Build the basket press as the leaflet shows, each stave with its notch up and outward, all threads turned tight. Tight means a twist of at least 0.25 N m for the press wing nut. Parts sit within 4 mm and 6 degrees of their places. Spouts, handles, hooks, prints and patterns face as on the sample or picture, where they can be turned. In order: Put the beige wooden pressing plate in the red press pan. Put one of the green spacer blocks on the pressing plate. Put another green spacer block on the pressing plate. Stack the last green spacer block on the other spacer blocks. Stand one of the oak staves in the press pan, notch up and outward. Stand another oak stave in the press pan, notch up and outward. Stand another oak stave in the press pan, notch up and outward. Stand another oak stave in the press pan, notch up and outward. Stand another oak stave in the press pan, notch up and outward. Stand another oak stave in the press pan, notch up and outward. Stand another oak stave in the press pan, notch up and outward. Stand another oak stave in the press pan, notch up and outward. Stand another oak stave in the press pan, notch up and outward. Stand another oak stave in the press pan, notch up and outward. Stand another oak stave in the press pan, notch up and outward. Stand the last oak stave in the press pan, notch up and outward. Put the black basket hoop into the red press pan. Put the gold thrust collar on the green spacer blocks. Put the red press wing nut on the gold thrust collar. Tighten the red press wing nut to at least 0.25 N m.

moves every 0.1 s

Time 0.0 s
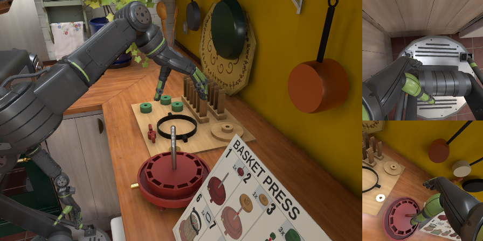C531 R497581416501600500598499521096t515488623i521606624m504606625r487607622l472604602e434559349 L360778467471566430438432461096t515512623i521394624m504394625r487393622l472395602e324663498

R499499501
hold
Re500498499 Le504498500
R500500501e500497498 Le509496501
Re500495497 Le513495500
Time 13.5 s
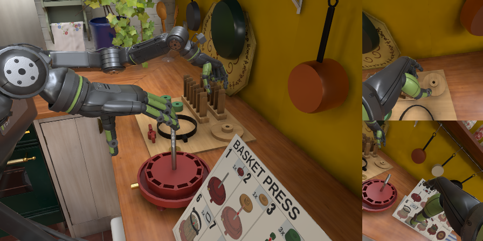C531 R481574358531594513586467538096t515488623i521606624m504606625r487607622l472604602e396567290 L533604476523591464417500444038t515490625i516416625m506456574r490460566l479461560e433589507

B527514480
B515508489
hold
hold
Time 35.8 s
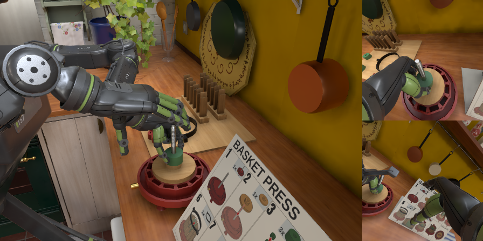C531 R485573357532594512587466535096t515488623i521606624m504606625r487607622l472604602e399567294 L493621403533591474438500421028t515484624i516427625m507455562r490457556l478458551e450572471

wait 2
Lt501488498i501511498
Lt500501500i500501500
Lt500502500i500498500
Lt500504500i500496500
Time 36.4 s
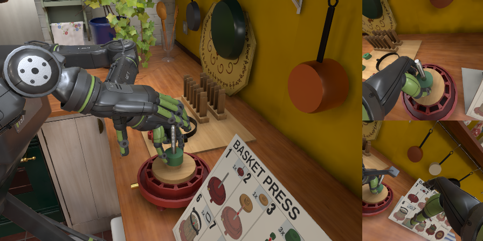C531 R485574357531594512588466534096t515488623i521606624m504606625r487607622l472604602e399567294 L493621403533591474438500421031t515486624i516425625m507455562r490457556l478458551e450572471

Lt500509500i500489500m500501503r500501502l500501501
Lt500509500i500488500m500501507r500500504l501502505
Lt500505500m500501508r500501504l500501504
Lm500500506l501502504
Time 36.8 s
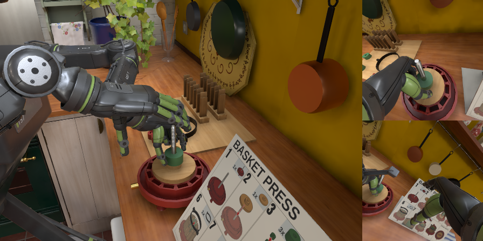C531 R485574357531594512588466534096t515488623i521606624m504606625r487607622l472604602e399567294 L493621403533591474438500421045t515495624i516413625m507457570r490458560l478460555e450572471

Lm500500505r500503504l500501504
Lt500499500r500502504l501501504
L497495503r500501504l500499503
L494487505l500500502
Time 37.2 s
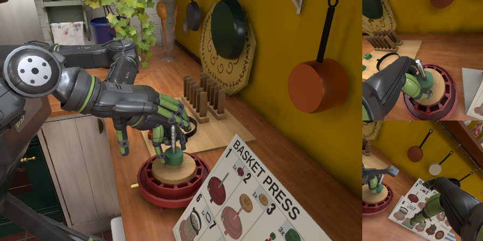C531 R485574357531594512588466534096t515488623i521606624m504606625r487607622l472604602e399567294 L492620404533591474438500421044t515494624i516412625m507457574r490460565l478461559e450572471

L490479513500501500500
L486474526500503500500r500500501
L485480542500509500500
L485493557500519500500e494496575
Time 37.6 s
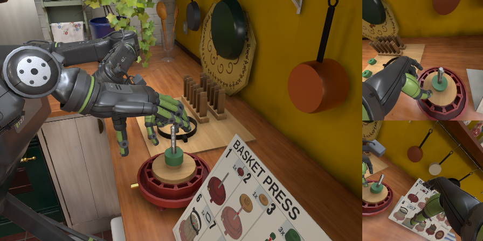C531 R485574357532594513588466534096t515488623i521606624m504606625r487607622l472604602e399567294 L486611416530591471431500428044t515494624i516412625m507457574r490460566l478461560e450567484

L486504565500526500500i499500500e483500593
L486509567500529500500
L486511566500531500500
L486511565500531500500
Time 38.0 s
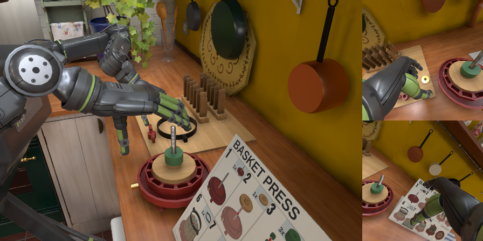C531 R485574357532594512588466535096t515488623i521606624m504606625r487607622l472604602e398567294 L479616444514591460407499464044t515494624i515412625m507457574r490460566l478461560e435571524

L486511563500530500500e431513575
L488511560501529500500e429506560
L490510556500527499500e434502543
L491509550500524499500
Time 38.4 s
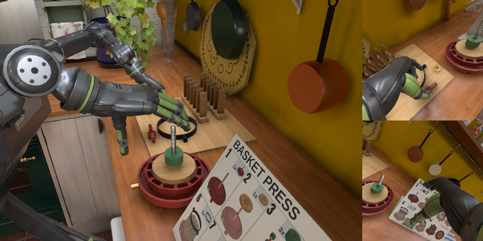C531 R485574357531594512588466535096t515488623i521606624m504606625r487607622l472604602e398567293 L472621468497591458400499505044t515494624i515412625m507457574r490460566l478461560e405574550

L492507545500522499500
L492507544500522500500
L491508545500522500500
L491508545500522499500
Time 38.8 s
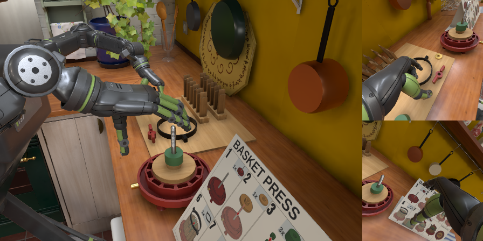C531 R485573357531594512588466535096t515488623i521606624m504606625r487607622l472604602e398567293 L468625487485591461407499536044t515494624i515412625m507457574r490460566l478461560e389577556

L490509548501524499500
L488510553501528500500
L487511554500528500500
L488512551499522500500
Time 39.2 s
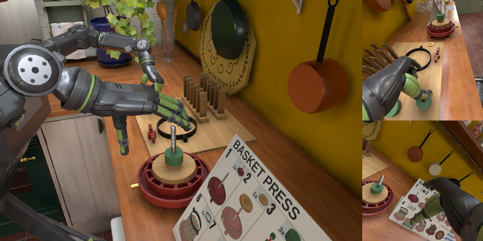C531 R485573357532594512588466535096t515488623i521606624m504606625r487607622l472604602e398567293 L462629510472591469426500567044t515494624i515412625m507457574r490460566l478461560e386578556

L490514542500515500500
L493514528501508500500
L495511514
L497505505
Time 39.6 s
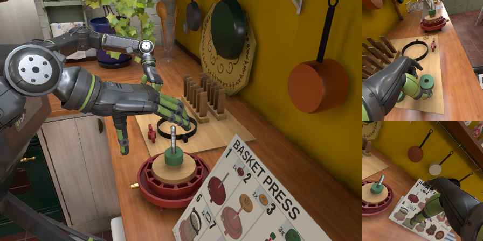C531 R485573358531594512588466535096t515488623i521606624m504606625r487607622l472604602e398567293 L459635521469591472433500574044t515494624i515412625m507457574r490460566l478461560e386580556

hold
hold
hold
hold
L500499499
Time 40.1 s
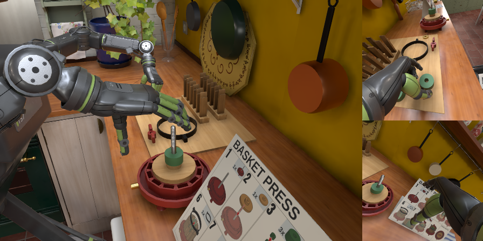C531 R485573357531594512588466535096t515488623i521606624m504606625r487607622l472604602e398567293 L459635521468591472433500574044t515494624i515412625m507457574r490460566l478461560e386580556

L500499498
L499499498
hold
hold
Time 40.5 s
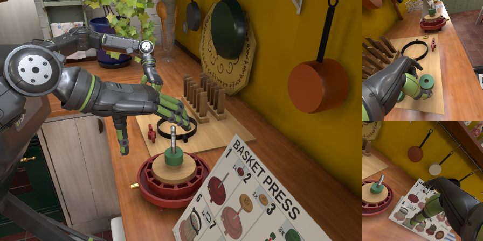C531 R485573357531594512588466535096t515488623i521606624m504606625r487607622l472604602e398567293 L459635520468591472433500574044t515494624i515412625m507457574r490460566l478461560e386580556

L498505498
L498511495
L498515495499501500500
L498517497
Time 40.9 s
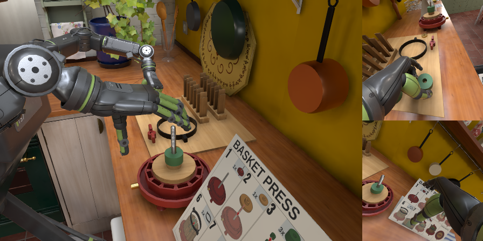C531 R485573357532594512588466535096t515488623i521606624m504606625r487607622l472604602e398567293 L458640519468590471434500575044t515494624i515412625m507457574r490460566l478461560e387581556

L498515499500500499500
L499511499
L499505499
L499501500
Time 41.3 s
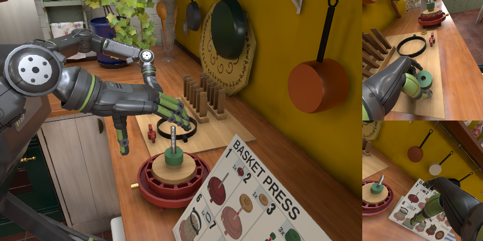C531 R485573357531594512588466535096t515488623i521606624m504606625r487607622l472604602e398567293 L458645519469591472433500575044t515494624i515412625m507457574r490460566l478461560e388582556

L499499500
hold
Lt499496500i500505500
hold
Lt500496500i500505500
Lt500496500i500505500
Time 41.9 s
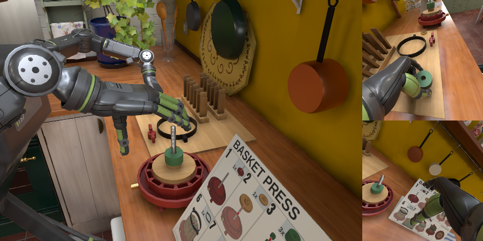C531 R485573357531594512588466535096t515488623i521606624m504606625r487607622l472604602e398567293 L458645519469591472433500575038t515490624i515417625m507457574r490460566l478461560e388582556

Li500505500
Lt500497500i500505500
Lt500497500i500505500
Lt500496500i500505500
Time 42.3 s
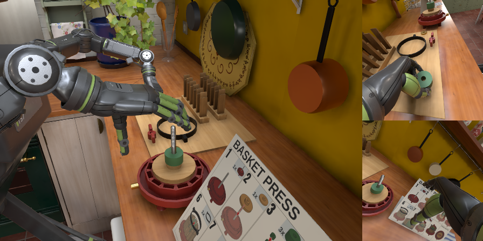C531 R485573357531594512588466535096t515488623i521606624m504606625r487607622l472604602e398567293 L458645519469591472433500575032t515487624i515423625m507457574r490460566l478461560e388582556

Lt501500500i500501500
Lt501491499i501508499m500500499r500500499l501499499
Lt501483498i502516497m500500497r500500497l501500497
Lt501478496i502521495l501500497
